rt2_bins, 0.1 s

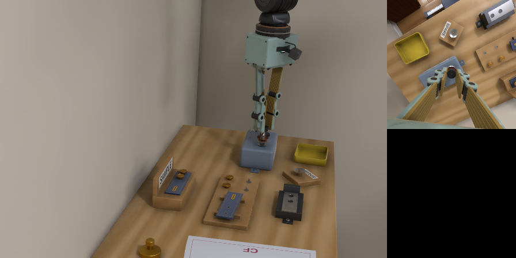R 513 -427 980, 0 0 -100, 60 80 0, 25. Camera 417 1122 1507, 17 -92 -34, -98 -20 5

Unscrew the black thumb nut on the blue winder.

0 128 128 129 128 128 158 233
